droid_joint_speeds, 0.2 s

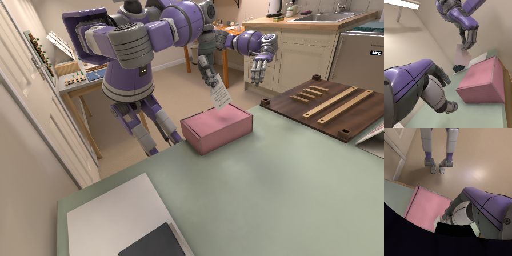R joints 114 18 -84 108 83 -101 -54, 442 -23 997, 56 -43 -71, -56 43 -71, 0, tips 13 48 123, 22 52 125, 4 55 125, -13 49 122. L joints 69 48 -42 76 129 -68 -81, 539 165 933, 10 -57 -82, -13 81 -57, 47, tips 15 -16 124, 21 -77 125, 4 -77 125, -12 -78 121. Torso joints 426. Base. Camera 824 -585 1261, -56 61 -56, 79 59 -14

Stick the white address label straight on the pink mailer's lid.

[0.00, -0.01, 0.00, -0.01, 0.00, 0.00, 0.00, 0.99, 0.000, 0.000, 0.000, 0.000, 0.000, 0.000, 0.000, 0.000, 0.000, 0.000, 0.000, 0.000, 0.00, 0.00, 0.00, 0.00, 0.00, -0.01, -0.01, 0.52, 0.000, 0.000, 0.000, 0.000, 0.000, 0.000, 0.000, 0.000, 0.000, 0.000, 0.000, 0.000, 0.000, -0.001, 0.155, -0.30]
